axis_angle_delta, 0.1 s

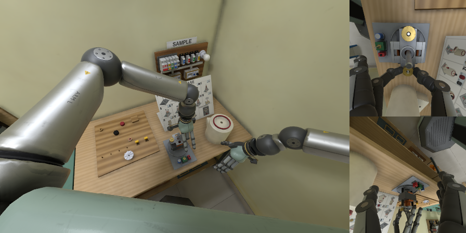R 400 -207 947, 11 46 -88, -97 25 1, 126, tips 0 -76 145, 23 74 147, 0 74 147, -23 74 146. L 495 -3 957, 0 0 -100, 90 43 0, 18, tips 0 19 144, 23 -90 139, 0 -16 145, -23 -91 139. Base. Head 7 51. Camera 131 7 1573, 62 7 -78, 11 -99 0

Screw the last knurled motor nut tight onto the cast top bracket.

right position: 0.0 0.0 0.0; thumb: 0.0 0.0 0.0; index: 0.0 0.0 0.0; middle: 0.0 0.1 0.0; ring: 0.0 -0.1 0.0
left position: 0.0 -0.1 0.1; rotation: 0.00 0.00 -1.00 25.5; gripper: 0.3; thumb: 0.0 -1.1 -0.4; index: 0.0 0.2 0.1; middle: 0.0 1.7 -0.7; ring: 0.0 0.3 0.2
base: 0.0 0.0 0.0
